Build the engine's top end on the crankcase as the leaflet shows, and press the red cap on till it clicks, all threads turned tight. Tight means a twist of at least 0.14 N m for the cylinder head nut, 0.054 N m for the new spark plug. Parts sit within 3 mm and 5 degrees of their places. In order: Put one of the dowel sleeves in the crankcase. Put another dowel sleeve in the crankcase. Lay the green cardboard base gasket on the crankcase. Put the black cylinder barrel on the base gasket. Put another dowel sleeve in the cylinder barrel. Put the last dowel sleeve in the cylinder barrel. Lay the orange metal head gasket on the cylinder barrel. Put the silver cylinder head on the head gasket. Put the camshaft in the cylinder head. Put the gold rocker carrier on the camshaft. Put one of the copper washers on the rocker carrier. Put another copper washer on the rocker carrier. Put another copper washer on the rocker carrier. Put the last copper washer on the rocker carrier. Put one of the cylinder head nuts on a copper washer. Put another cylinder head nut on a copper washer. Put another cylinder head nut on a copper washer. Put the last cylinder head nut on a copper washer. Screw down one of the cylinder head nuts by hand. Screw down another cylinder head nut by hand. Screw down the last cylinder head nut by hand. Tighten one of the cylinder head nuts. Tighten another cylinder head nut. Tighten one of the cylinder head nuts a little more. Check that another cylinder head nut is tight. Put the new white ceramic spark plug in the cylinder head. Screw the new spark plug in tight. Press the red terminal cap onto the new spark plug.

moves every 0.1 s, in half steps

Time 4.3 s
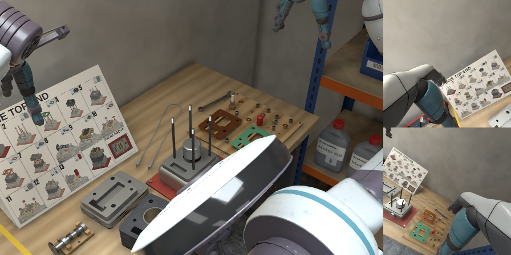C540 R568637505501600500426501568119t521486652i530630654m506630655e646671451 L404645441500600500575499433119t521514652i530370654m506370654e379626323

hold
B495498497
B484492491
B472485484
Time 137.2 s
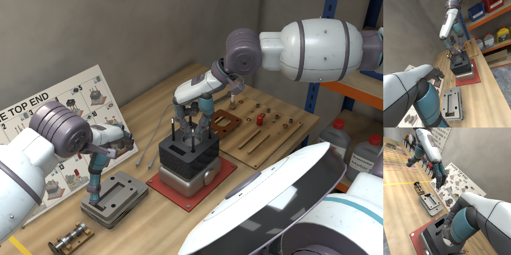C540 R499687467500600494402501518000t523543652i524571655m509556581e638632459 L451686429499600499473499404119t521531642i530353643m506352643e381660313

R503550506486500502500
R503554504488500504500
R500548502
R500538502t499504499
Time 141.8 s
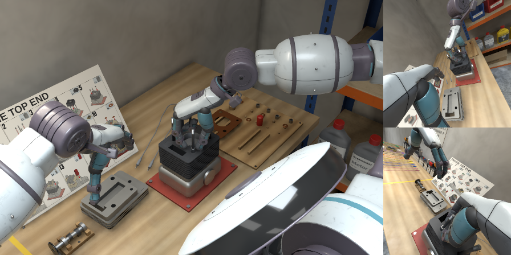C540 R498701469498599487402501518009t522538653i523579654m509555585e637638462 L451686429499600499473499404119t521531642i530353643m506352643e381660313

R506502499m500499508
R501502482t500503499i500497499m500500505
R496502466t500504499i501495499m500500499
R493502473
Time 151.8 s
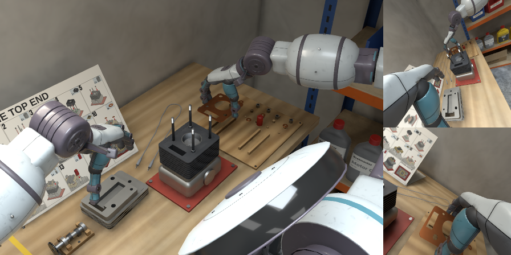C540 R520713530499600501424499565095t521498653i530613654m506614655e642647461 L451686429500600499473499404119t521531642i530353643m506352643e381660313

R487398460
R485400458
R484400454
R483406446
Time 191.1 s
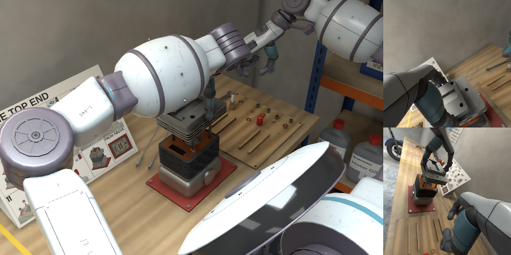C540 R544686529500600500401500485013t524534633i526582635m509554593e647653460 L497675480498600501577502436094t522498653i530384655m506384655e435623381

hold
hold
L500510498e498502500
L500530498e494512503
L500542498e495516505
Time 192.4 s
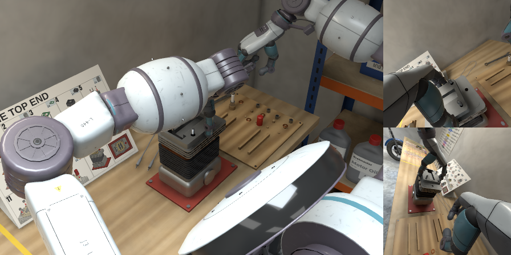C540 R544686529500600500401500485013t524534633i526582635m509554593e647653460 L497690480498600501577502436094t521498653i530384655m506383654e433630384

hold
hold
Le502494498
L500494498
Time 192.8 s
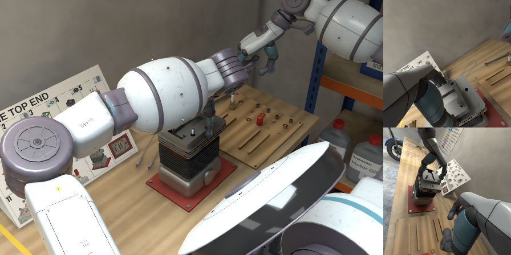C540 R544686529500600500401500485013t524534633i526582635m509554593e647653460 L497690480498600501577502436094t521498653i530384655m506384654e433630384

L500498498
L498498498
L497496496
L499494494
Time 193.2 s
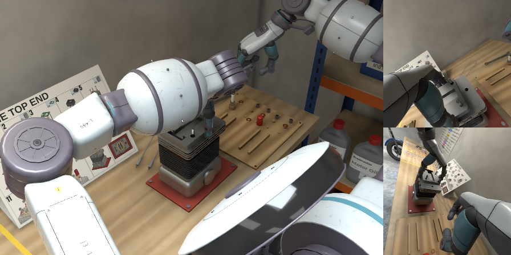C540 R544686529500600500401500485013t524534633i526582635m509554593e647653460 L497691480498600501577502436094t522498653i531384655m506383654e433631384

L501492492
L503492493
L503492495
L506494499
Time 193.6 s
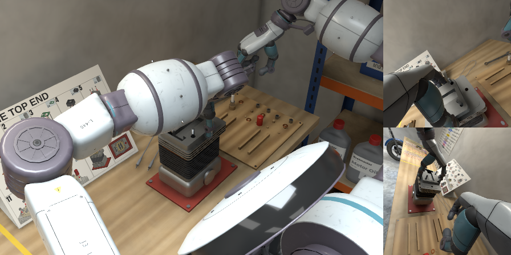C540 R544686529500600500401500485013t524534633i526582635m509554593e646653460 L497691479498600501577502436094t522498653i531384655m507383654e433631384

L504494501
L502494502e504496501
L500496502t502467499m500513500e502496500
L496496501e497496496
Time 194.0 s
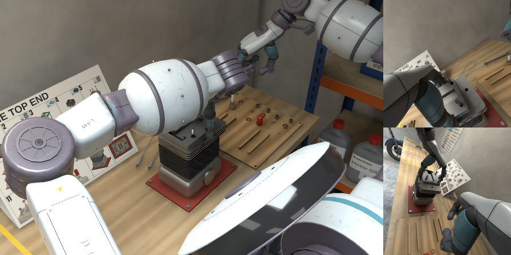C540 R544686529500600500401500485013t524534633i526582635m509554593e647653460 L498692480498600501577502436094t521498653i530384655m506383655e434631384

L495494497e495496495
L497492494e495496495
L499492494e495500497
L501492496e500500500
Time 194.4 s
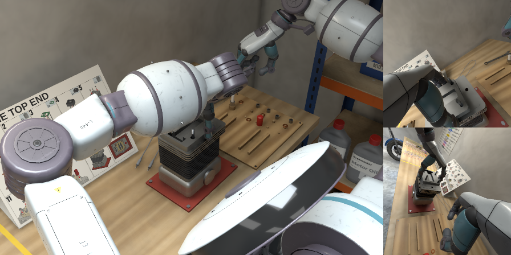C540 R544686529500600500401500485013t524534633i526582635m509554593e647653460 L497692480498600501576502436094t522498654i531384655m506384655e433631384

L504492497e502496500
L502496498e502496500
L502498498e500500500
hold
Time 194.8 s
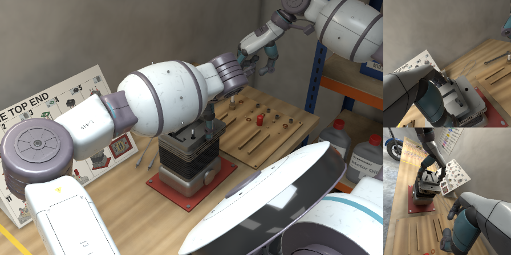C540 R544686529500600500401500485013t524534633i526582635m509554593e647653460 L497693480498600501577502436094t522498654i531384655m506384655e433632384

L502498498
hold
hold
L500492500
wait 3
L502500498t501469499i499519500m500511499
Lt500486501i500509501m500505500
Lt500501500i500500501m500500501
Li500499500m500499500
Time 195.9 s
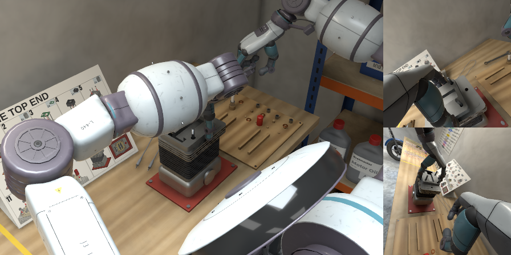C540 R544686529500600500401500485013t524534633i526582635m509554593e647653460 L497693480499600501577502436096t522499654i530383655m506383655e433632384

Lt500501500
Li500499500
Lt500501500i500499500m500499500
Lt500507500i500495500m500495500
Lt500510499i500492499m500490499
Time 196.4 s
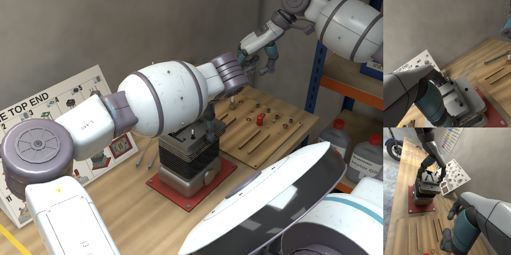C540 R544686529500600500401500485013t524534633i526582635m509554593e647653460 L498693479498600501577502436106t521505654i531378655m506378655e433632384

Lt500509499i500493499m500492500
Li499497500m500496500
hold
hold
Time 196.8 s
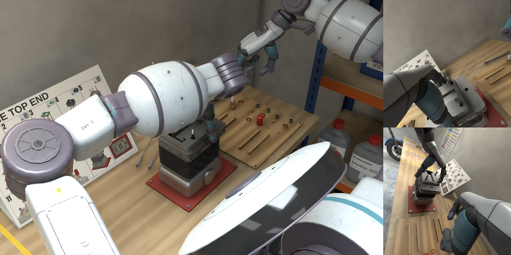C540 R544686529500600500401500485013t524534633i526582635m509554593e647653460 L498693479498600501577502436119t521512653i530373654m506372655e433632384

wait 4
L498502502
hold
hold
hold
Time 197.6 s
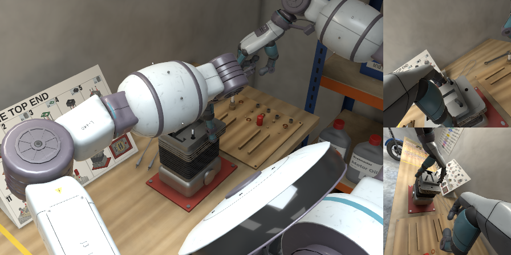C540 R544686529500600500401500485013t524534633i526582635m509554593e647653460 L497693480498600501577502436119t521512653i530373654m506372655e433632384

L500474498t500496501i500502500m500502500
L499446496t500492501i500506500m500505500
L492418491t500489501i500508500m500508500e501458480
L479414483t500489500i500509500m500510500e491454469
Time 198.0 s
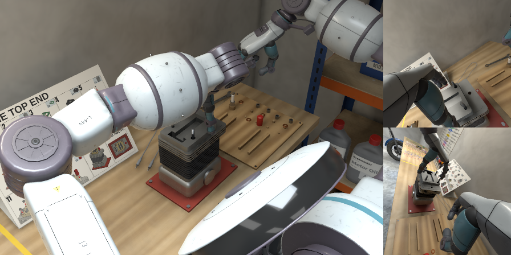C540 R544686529500600500401500485013t524534633i526582635m509554593e647653460 L497684479498600501577502436105t522504654i530379655m506377655e433628382

L451442462t500490500i500510500m500511500e460472454
L425486441t500491500i500510500m500511500e429496441
L410520434500500498500t500491500i500511500m500511500e416512433
L410534434t500490500i500511500m500511500e416522431
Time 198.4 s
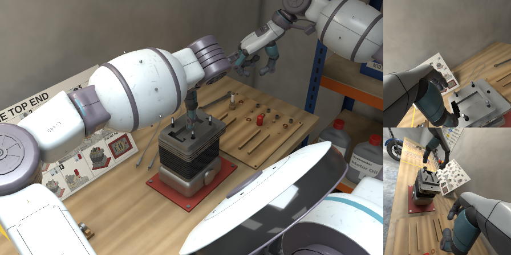C540 R544686529500600500401500485014t524534633i526582635m509554593e647653460 L484677469499600501577502436080t522492654i530392655m506391655e421625371

L414542435t500491500i500511500m500511500e419528430
L418542435t500492500i500511500m500511500e425524425
L418544435t500492500i500510500m500511500e431526424
L416544435t500492500i500505500m500505500e432530420
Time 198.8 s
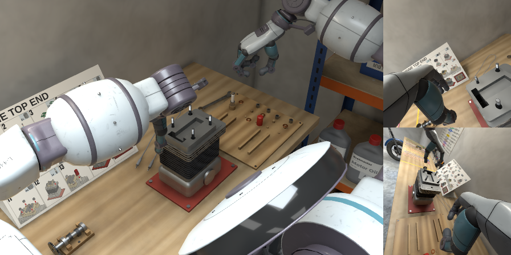C540 R545686529500600500401500485014t524534633i526582635m509554593e647653460 L467686455499600501577502436056t522481654i529406655m506405655e405630355

L415544437t500498500i500501500e436532417
L417544437t500495499i500507499m500504499e441530414
L418548436t500500499i500502500m500502500
L418548436498500500500t500497500m500502500
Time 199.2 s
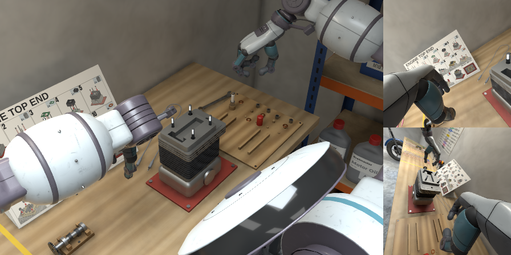C540 R544686529500600500401500485014t524534633i526582635m509554593e647653460 L449696441499600501577501436045t522476653i529412654m506409654e393637337

L418548436t500491499i500504499m500503499e455540410
L418550436t500499500i500499500m500501500e460532403
L418550436498500498500t500501500
L419550438
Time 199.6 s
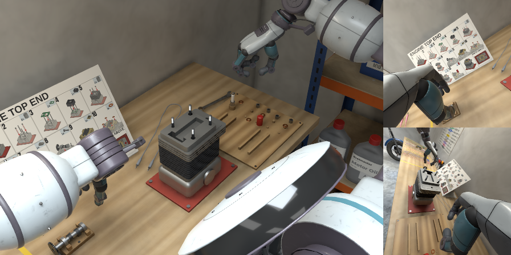C540 R544686529500600500401500485014t524534633i526582635m509554593e647653460 L433706428500600500576500435042t522473653i529411654m506410654e384645317

L419550438t500501500e473542399
L421548440e482532404
L435538450
L453528463
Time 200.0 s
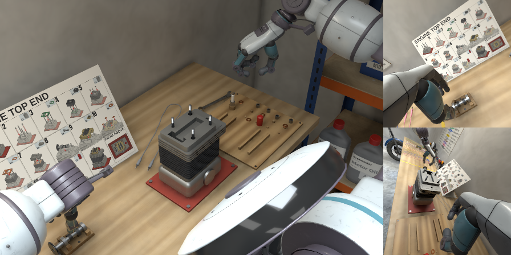C540 R544686529500600501401500485014t524534633i526582635m509554593e647653460 L417715416500600500576500435044t522474653i529410655m506410655e380653298

L474516480
hold
hold
hold
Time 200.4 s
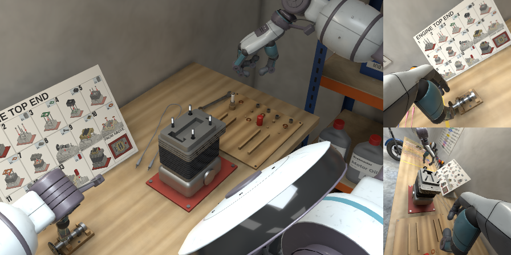C540 R544686529500600500401500485014t524534633i526582635m509554593e647653460 L414718413500600500576500435044t522474653i529410655m506410655e379655293

L500500500
hold
hold
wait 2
L520512523
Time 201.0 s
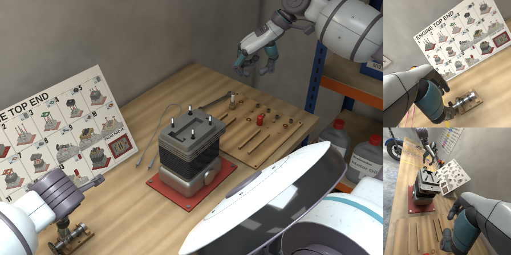C540 R544686529500600500401500485014t524534633i526582635m509554593e647653460 L414718413500600500576500435044t522474653i529410655m506410655e380655294

L538526544e503504568
L538538546498500500500e503506568
L525540530e504508548
L510542512
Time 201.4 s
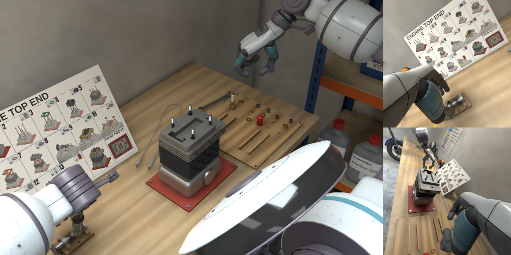C540 R545686529500600500401500485014t524534633i526582635m509554593e647653460 L420724421500600499576499436044t522474653i529410655m506410655e380656306

L502542502
L500542498
L500538500
L500526500
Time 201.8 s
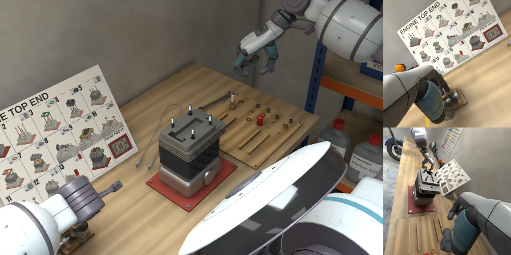C540 R544686529500600501401500485014t524534633i526582635m509554593e647653460 L421733421500600499576499436044t522474653i529410655m506410655e380661307

hold
hold
L500500500
Lt500499500i500502500m500502500
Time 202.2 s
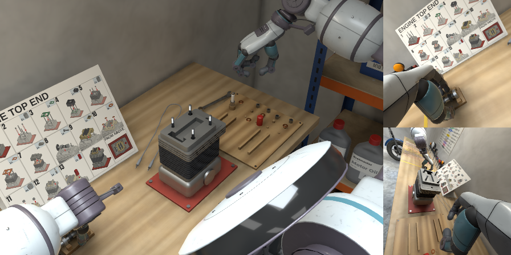C540 R544686529500600500401500485014t524534633i526582635m509554593e647653460 L421734421500600499576499436044t522474653i529410655m506410655e380662307

Lt500496500i500505500m500505500
hold
Lt500496500i500505500m500505500
Lt500497500i500505500m499505500
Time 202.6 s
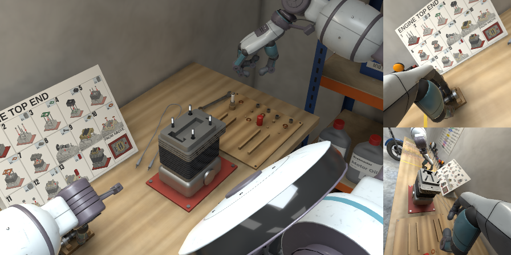C540 R544686529500600500401500485014t524534633i526582635m509554593e647653460 L421734422500600499576499436034t522470653i529416655m506416655e380662307

Lt500497500i500505500m499505500
Lt499497500i500505500m500505500
Lt499496500i500505500m500506500
Lt500496500i500505500m500501500
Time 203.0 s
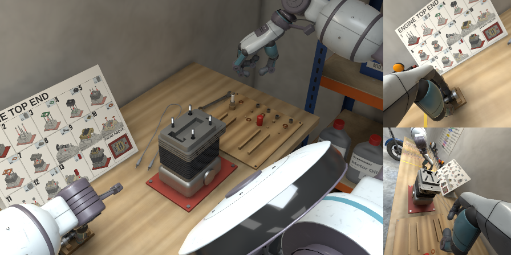C540 R544686529500600500401500485014t524534633i526582635m509554593e647653460 L421734422500600499576499435024t521466653i529422655m506421655e380662307

Lt500496500i500505500
Lt500496500i500503500
Lt500496500i500500499
Lt500496500i500500499
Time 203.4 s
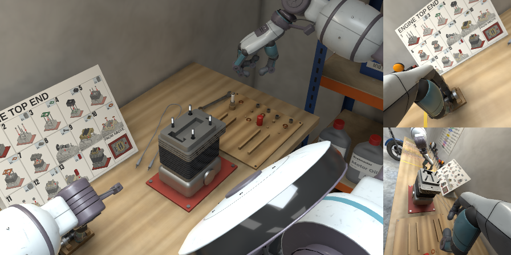C540 R544686529500600500401500485014t524534633i526582635m509554593e647653460 L421734422500600499576499436019t521461653i529423655m506420655e380662307

Lt500496500
Lt500496500
Lt500497499i500503499m500503499
Lt502486495i500511497m500507497
Lt502480492i500515495m500509496
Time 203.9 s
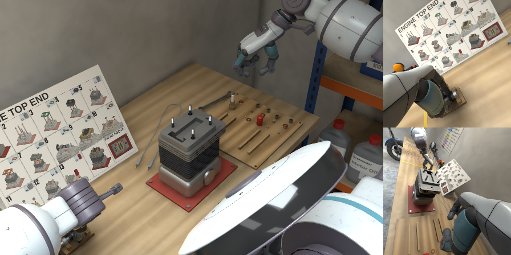C540 R544686529500600500401500485014t524534633i526582635m509554593e647653460 L421734422500600499576499435013t521456652i530424654m506421654e380662307

Lt503479492i500515494m501509496
Lt504477492i500517494m501510497
Lt504475490i499518493m501511496
Lm500510496
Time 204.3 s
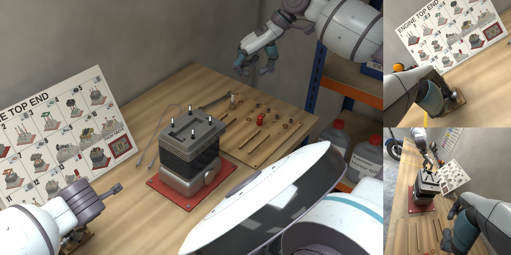C540 R544686529500600500401500485014t524534633i526582635m509554593e647653460 L421734422500600499576499435011t521455652i529425654m506422654e379662307

Lt504475490i499518493
hold
L502494498
L502486498
L502470498e501476496
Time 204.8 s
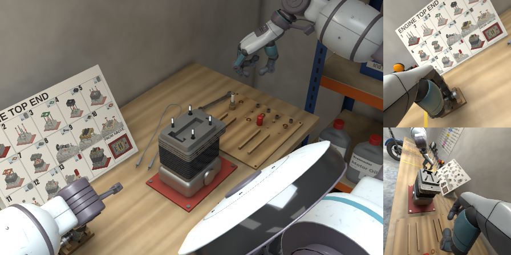C540 R544686529500600500401500485014t524534633i526582635m509554593e647653460 L421733421500600499576499435011t521455652i529425654m506422654e380662307

L502452500
L512432508500500502500
L523418518498500502500
L537408528e518446546
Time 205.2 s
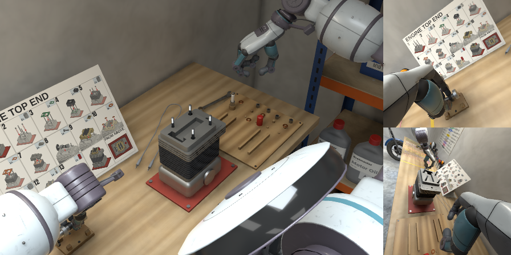C540 R544686529500600501401500485014t524534633i526582635m509554593e647653460 L423721423499600499576500435011t521455652i529425654m506422654e381655309

L547406537496500503500e521436555
L558410541e527438566
L564416546496500503500e533442576
L572428553e538450585
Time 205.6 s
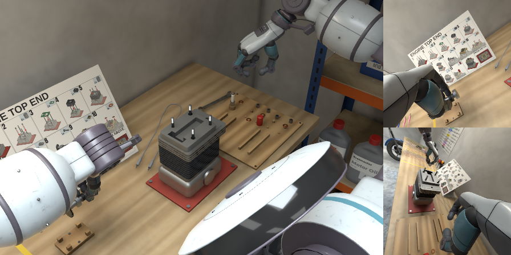C540 R544686529500600500401500485014t524534633i526582635m509554593e647653460 L434702431498600497576500435011t521455652i529425654m506422654e386643322

L577438558496500503500e546454594
L579446562e550458593
L581446562498500502500e555454588
L583448561498500502500e559458586
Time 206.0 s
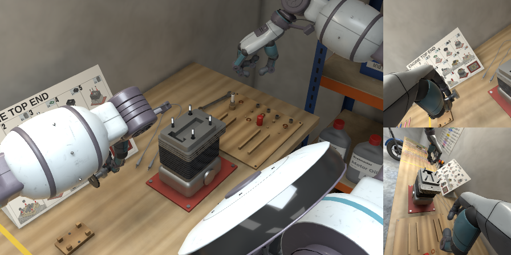C540 R544686529500600500401500485014t524534633i526582635m509554593e646653460 L450691444497600495577499436011t521455652i529425654m506422654e396634341

L583448559498500502500e565460585
L583448561498500502500e571464584
L581448562498500502500e571464575
L581448562498502502500t505475490e575468573
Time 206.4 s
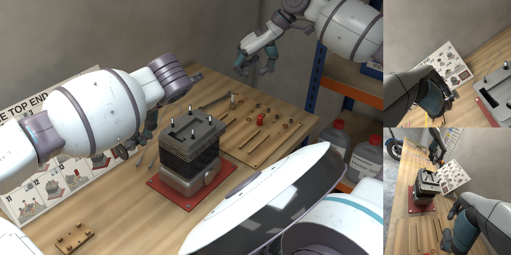C540 R544686529500600500401500485014t524534633i526582635m509554593e646653460 L467680457495600493577499436011t521455652i529425654m506422654e410626359

L581448560498500502500e581468570
L583456561498500502500e584472569
L585466563498500502500e588478568
L585496563496500503500e586494569
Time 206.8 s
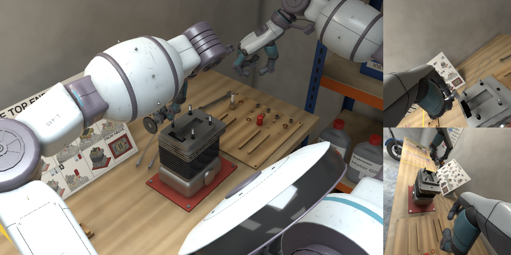C540 R544686529500600501401500485014t524534633i526582635m509554593e646653460 L483671469494599491577499436011t522455652i529425654m506423654e427620373

L581528560496500503500e582510567
L558548545e557520551
L533550527e528524532
L512538508e507518515
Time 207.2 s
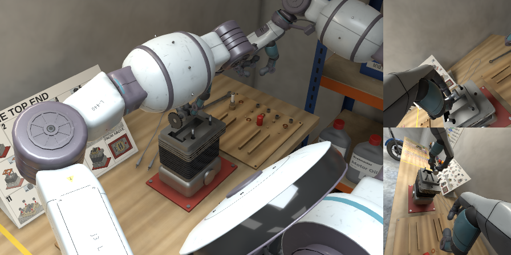C540 R545686529500600500401500485014t524534633i526582635m509554593e647653460 L496679479492599489577499436011t522455652i529425654m506423654e440623385

L502526500e499512506
L500512498
hold
hold
